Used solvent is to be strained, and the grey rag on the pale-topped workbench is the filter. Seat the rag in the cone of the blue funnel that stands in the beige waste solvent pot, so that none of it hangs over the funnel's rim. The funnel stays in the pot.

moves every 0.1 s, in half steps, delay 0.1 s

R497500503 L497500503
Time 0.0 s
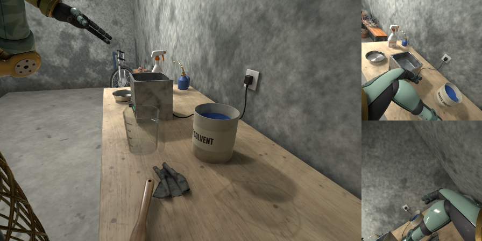C525 R444499281506508599600495494081t513490603i518589604m503590605e365491233 L442501400580545461477464410081t513510603i518411604m503411605e425466350

L499500504
L505502504502502501500
L513502506508506501500
R499500502 L522502509515512501500
L532504511518516502500
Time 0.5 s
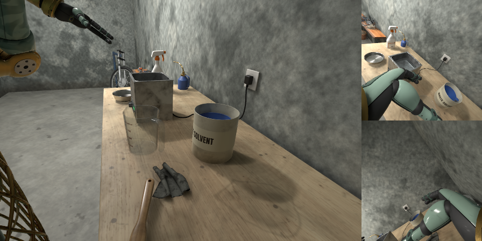C525 R444499281506508600600495494081t513490603i518589604m503590605e364491233 L443501400579547461475467409081t513510603i518411604m503411605e426466350

L543506510521518500500e510508495
L554508509525520500500e510508495
L563510508530524499500e515510494
L571516502530526497500e518512495
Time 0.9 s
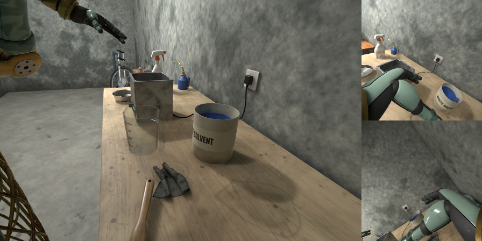C525 R444499281506508599600495494081t513490603i518589604m503590605e365491233 L453503402573554458462481409081t513510603i518411604m503411605e428467350

L577522496531528495500e518512495
L583526489531528495500e519514494
L587532480530526493500e521516492
L587538472528524490500e521518492
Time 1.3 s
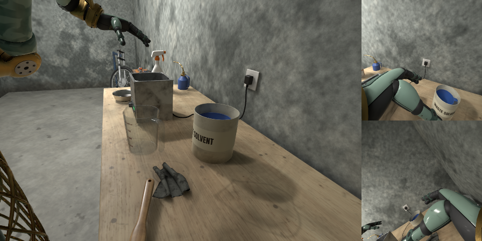C525 R444499281506508599600495494081t513490603i518589604m503590605e365491233 L468507401566562457445501416081t513510603i518411604m503411605e432470350

L583546464525522489500e520518492
L580554455522520490500e520520492
L572560448518516491500e518520489
L561564442513510494500e518520489
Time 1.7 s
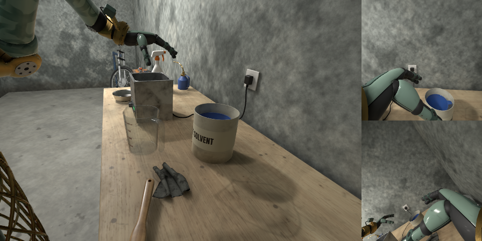C525 R444499281506508599600495494081t513490603i518589604m503590605e364491233 L488516393562566458432520430081t513510603i518411604m503410605e436473349

L548570436509506497500e515520486
L537574432506504500500e514520488
L522576432503502505500e514520490
L510576432499502508500e511518491
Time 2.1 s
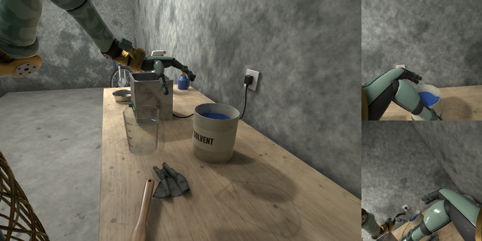C525 R444499281506508599600495494081t513490603i518589604m503590605e364491233 L502534378561568460427529438081t513510603i518411604m503410605e439477346

L499574432498500512500e509516490
L489570436497498516500e507514492
L483564437496500518500e506512494
L478558444494500517500e506512494
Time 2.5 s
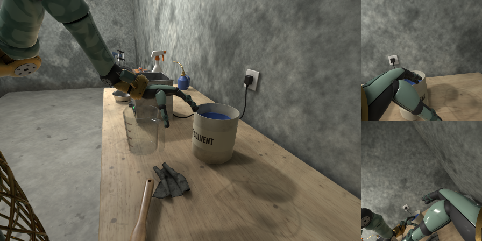C525 R444499281506508599600495494081t513490603i518589604m503590605e364491233 L502550362555573460425522437081t513510603i518411604m503410605e441481344

L476548452495500515500e506510496
L477538461496500513500e505508497
L478530470496500511500e503506497
L483520480498500508500e503506499
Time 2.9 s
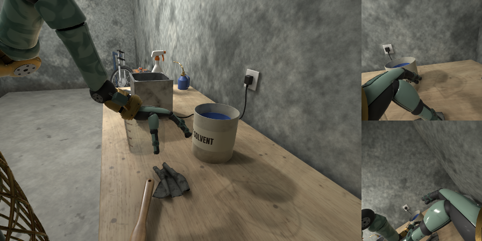C525 R444499280506508600600495494081t513490603i518589604m503590605e364491233 L497562350547578458424512436081t513510603i518411604m503410605e442482343

L490510491498502506500
L496504499
L499500504500500500500
hold
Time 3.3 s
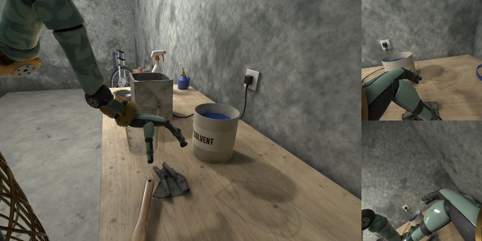C525 R444499280506508600600495494081t513490603i518589604m503590605e364491233 L495565347543579457423507437081t513510603i518411604m503410605e442483343

L499500504
hold
hold
L498500506
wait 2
L498502506t500499500i500501500m500501500
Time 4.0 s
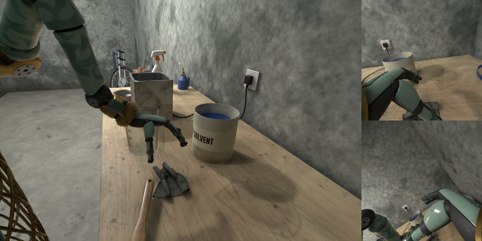C525 R444499280506508600600495494081t513490603i518589604m503590605e364491233 L495565347543580457423508436081t513510603i518411604m503410605e442483343

L498514512t500495501i500505501m500505500
L500528521500502500500t500496501i500507501
L501548534502504501500t500493501i500506501m500505500
L502566545501504503500m500505500
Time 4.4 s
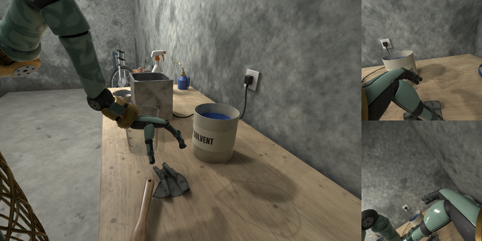C525 R444499280506508600600495494081t513490603i518589604m503590605e364491233 L495568349543580457423508437079t513507604i518416605m503414605e445486345

L502572540501504503500t500490501i500505501m500503500
L501570530t500499500i500501500m500503500
L499558516t500491500i500505500m500503500
L498544508t500503499i500498499m500501500
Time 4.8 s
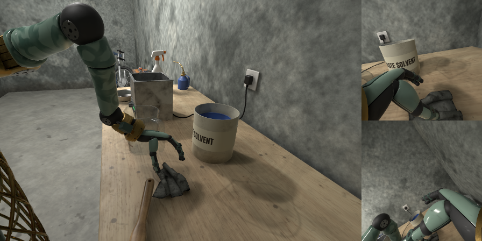C525 R445499281506508599600495494081t513490603i518589604m503590605e364491233 L496583357541581457421507439067t513499605i518421606m503418605e455500350

L497530503
L495522503
L497514501i500499500
L499508502t500501500
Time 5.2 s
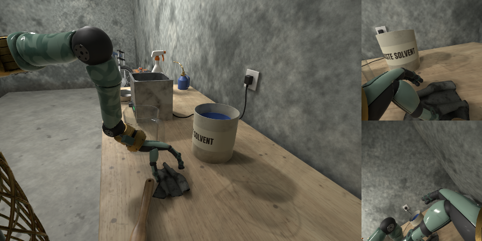C525 R444499281506508600600495494081t513490603i518589604m503590605e364491233 L496591358541581457421507439069t513501604i518420605m504420605e457508351

hold
hold
hold
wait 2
L498498499
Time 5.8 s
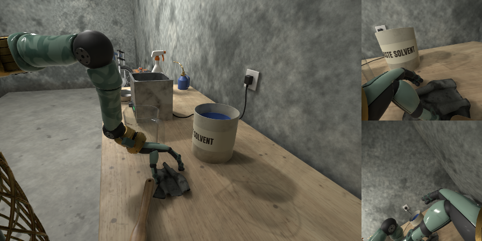C525 R444499281506508600600495494081t513490603i518589604m503590605e364491233 L496592358541581457421507439070t513502604i518419605m504420605e457509351

hold
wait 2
Lt500494500i500505500m500505500
hold
Lt500494500i500505500m500505500
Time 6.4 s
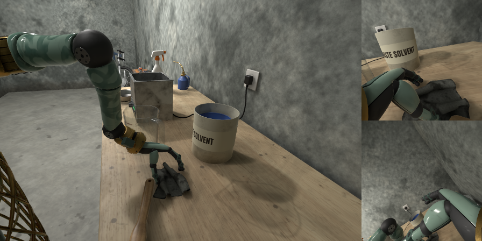C525 R444499281506508600600495494081t513490603i518589604m503590605e364491233 L496592358541581457421507439070t513502604i518419605m504420605e457509351

Lt500494500i500505500m500505500
Lt500494500i500505500m500505500
Lt500495500i500505500m500505500
Lt500495500i500505500m500505500
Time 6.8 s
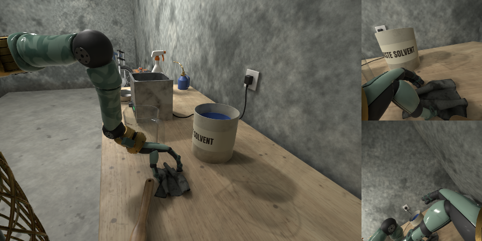C525 R444499281506508600600495494081t513490603i518589604m503590605e364491233 L496592358541581457421507439053t513493604i518427605m504427605e457509351

Lt500495500i500505500m500505500
Lt500495500i500505500m500505500
Lt500496500i500505500m500505500
Lt500496500i500505500m500505500
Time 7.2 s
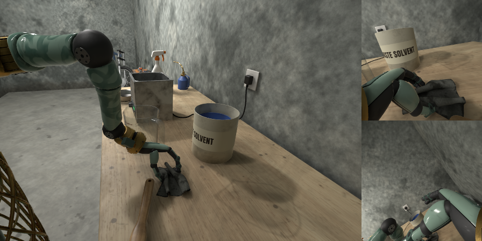C525 R444499281506508600600495494081t513490603i518589604m503590605e364491233 L496592358541581457421507439042t513488604i518433605m504433605e457509351

Lt500496500i500505500m500505500
Li500505500m500505500
Lt500496500i500505500m500505500
Li500505500m500505500
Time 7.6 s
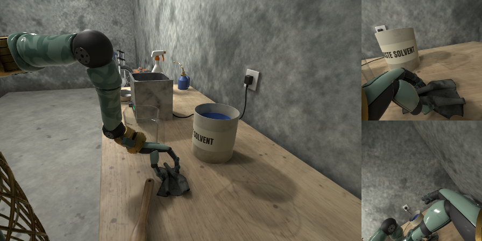C525 R444499281506508600600495494081t513490603i518589604m503590605e364491233 L496592358541581457421507439032t513483604i518439605m504439605e457509351

Lt500496500i500505500m500505500
Lt500496500i500505500m500505500
Lt500496500i500505500m500505500
Lt500496500i500505500m500505500
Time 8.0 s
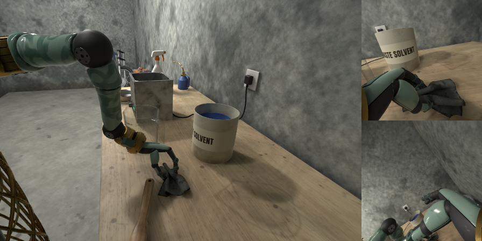C525 R444499281506508600600495494081t513490603i518589604m503590605e364491233 L496592358541581457421507439022t513480604i518445605m504445605e457509351

Lt500496500i500505500m500505500
Lt500496500i500506500m500505500
Lt500496500i500506500m500505500
L497500501t500495500i500506500m500506500
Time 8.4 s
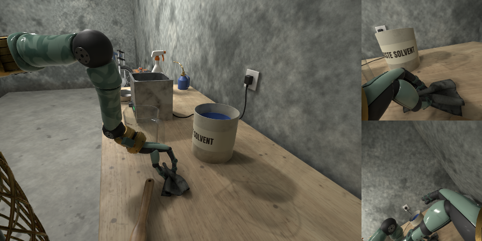C525 R444499281506508600600495494081t513490603i518589604m503590605e364491233 L496592358541581457421507439012t513475604i518451606m504451606e457508351

Lt500495500i500506499m500506500
Lt500495500i500507498m500506499
Lt500495500m500506499
Lt500494500m500506500
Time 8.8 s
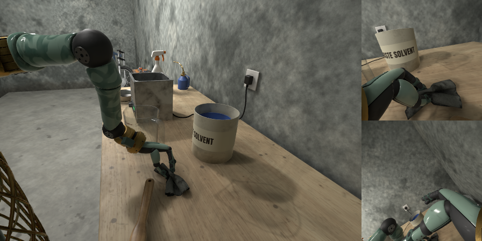C525 R444499281506508600600495494081t513490603i518589604m503590605e364491233 L496591358541581457421508439001t513471605i518458605m504457606e457508351

Lt500495499i500503499m500503499
Lt501482493i499510496m500506496
Lt503468485i497519491m501511493
Lt505460476i496525485m501514491
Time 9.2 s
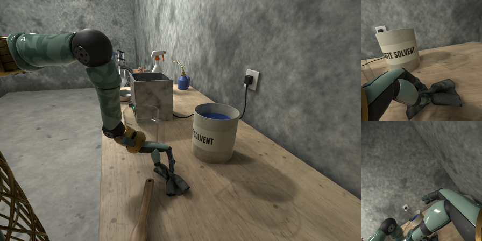C525 R444499281506508600600495494081t513490603i518589604m503590605e364491233 L496591358541581457421508439000t513470605i519458605m504459606e457508351

Li495525485m502514492
Lt506460476
hold
Li496525485
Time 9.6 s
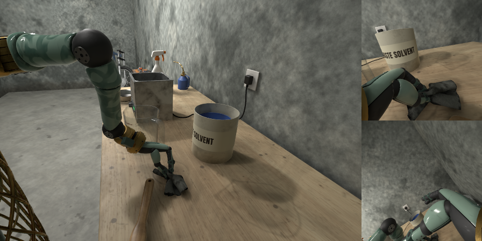C525 R444499280506508600600495494081t513490603i518589604m503590605e364491233 L496591358541581457421507439000t512469605i518459605m503460605e457508351

hold
hold
L497500503m502514492
hold
L499500502
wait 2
Lt505465482i497521488m501512493
L497498501t504472488i497517492m501509495
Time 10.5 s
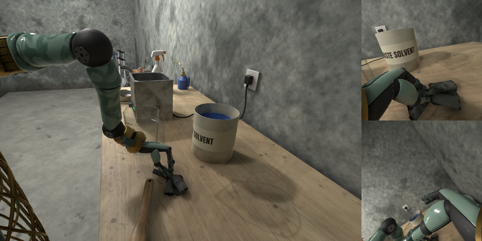C525 R444499281506508600600495494081t513490603i518589604m503590605e364491233 L496591358541581457421507439000t512469605i518459605m503460605e457508351

Lt503478491i498513494m501507496
hold
hold
hold
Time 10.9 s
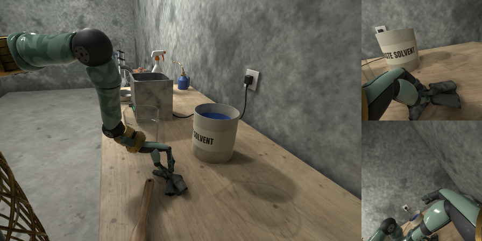C525 R444499281506508600600495494081t513490603i518589604m503590605e364491233 L496591358541581457421507439000t512469605i518459605m505460606e457508351

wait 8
L499494502
L502482501
L503462497e489466488
L506442494
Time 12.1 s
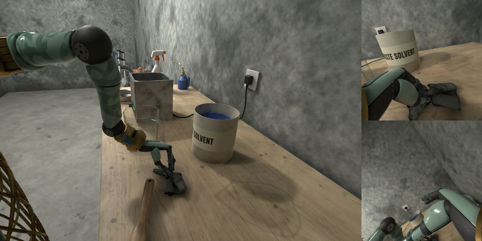C525 R444499281506508600600495494081t513490603i518589604m503590605e364491233 L496589358541581457421507439000t512470605i518459605m505460606e456506351

L511424497
L514414502
L517410512501498503500
L522412522503498503500
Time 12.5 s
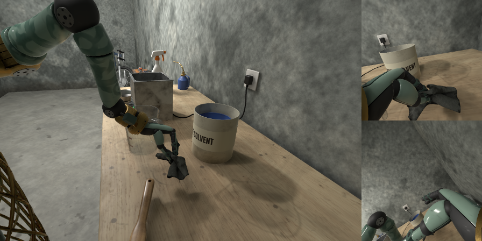C525 R444499280506508600600495494081t513490603i518589604m503590605e364491233 L499573357541581457421507439000t512470605i518459605m505460606e451490351

L527416534503498503500
L529422545503496505500
L531428554503494505500
L535436562504494506500
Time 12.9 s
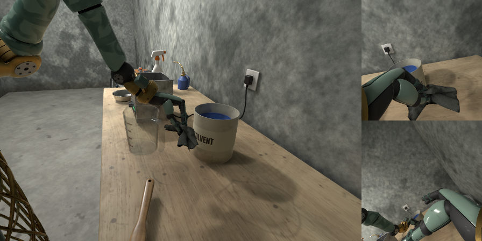C525 R444499280506508600600495494081t513490603i518589604m503590605e364491233 L505554364538583460422506438000t512470605i518459605m505460606e442475359

L540444566506494508500
L543452567506494508500
L547460570505492510500
L550468571507490511500t503474489i498515492m499509495
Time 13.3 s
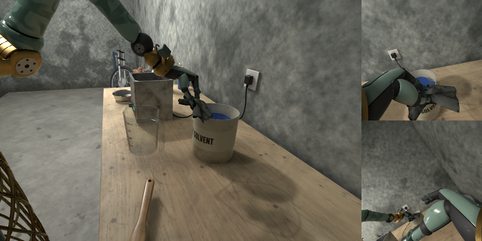C525 R444499281506508600600495494081t513490603i518589604m503590605e364491233 L514542378535587464424504435000t512470605i518459605m505460606e438471373

L552476567509490511500t504470486i497518491m499510494
L550484560507490511500t505467484i497520489m500512493
L539492548506492508500t506464481i497522487m502513493
L525494533504494506500t506461478i496524486m502514492
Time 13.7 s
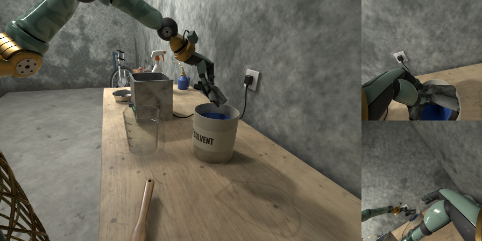C525 R445499281506508599600495494081t513490603i518589604m503590605e364491233 L526536393529591471429500429000t512469605i518460605m503460606e444478383

L511496518t506462479i496523486
Lt505469485i497519490m502511494
Lt504476490i498514493m501509495
L494498498t504478491i498513494m501508496
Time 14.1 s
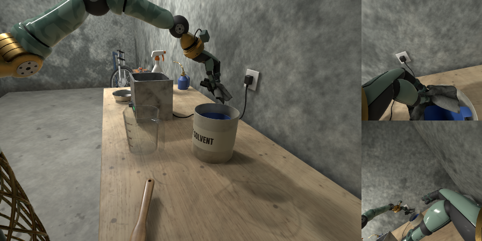C525 R445499281506508599600495494081t513490603i518589604m503590605e364491233 L530536399527593473431499428000t511469605i518460605m503460606e447483385

hold
hold
Lt504477491
hold
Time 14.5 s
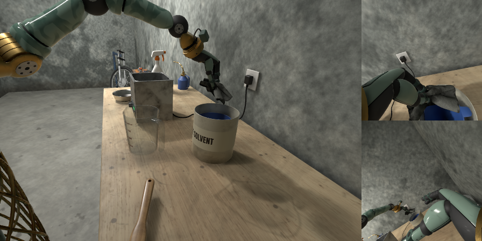C525 R444499281506508599600495494081t513490603i518589604m503590605e364491233 L530536398527593474431500428000t511469605i517460605m502460606e447483385

hold
hold
hold
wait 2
L496512499503500503500
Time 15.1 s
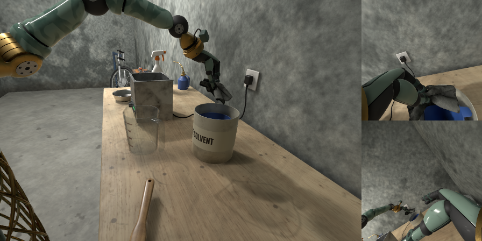C525 R444499281506508599600495494081t513490603i518589604m503590605e364491233 L530536398527593474431500428000t511469605i517460605m502460606e447483385

L496528499508500507500
L497548497513500513500
L495564496516500516500
L496572494516500516500
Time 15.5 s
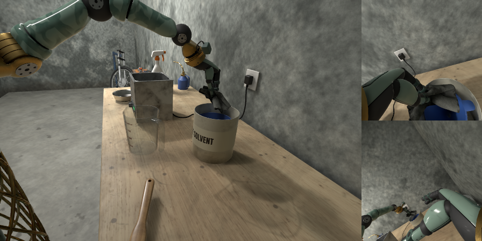C525 R444499281506508599600495494081t513490603i518589604m503590605e364491233 L530544398520596480431500428000t511469605i517460605m502460606e450486382

L496572492514500515500
L499570491510500509500
L500564487506500506500
L500552487
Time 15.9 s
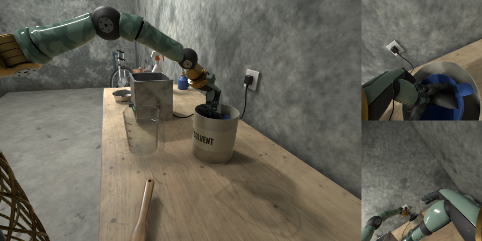C525 R445499281506508599600495494081t513490603i518589604m503590605e364491233 L530559397511599489431500428000t511469605i517460605m502460606e456496377

L499542489
L496532492
L496526494
L495522496
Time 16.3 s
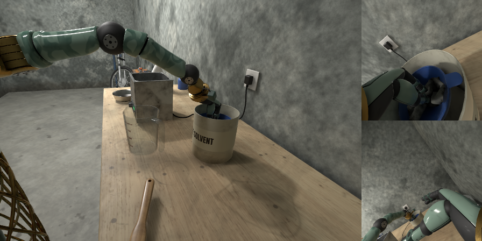C525 R445499281506508599600495494081t513490603i518589604m503590605e364491233 L531569395510599490431500428000t511469605i517460605m502460606e459504374

L495518496
L497512497
L494508498
hold
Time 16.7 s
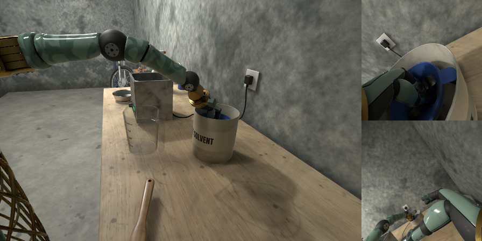C525 R444499281506508599600495494081t513490603i518589604m503590605e364491233 L531574395510599490431500428000t511469605i517460605m502460606e459508374

hold
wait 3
L492498498
L490498497
hold
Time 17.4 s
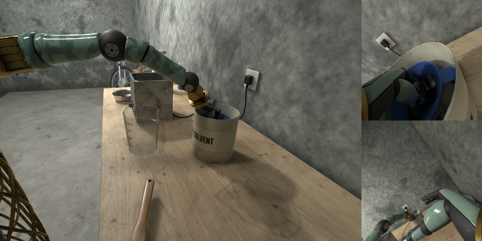C525 R445499281506508599600495494081t513490603i518589604m503590605e364491233 L531574395510599490431500428000t511469605i517460605m502460606e459508374

hold
L494496500
L494494500t504482493i499509496m502505497
L494492498t503493497i500497500m502496498
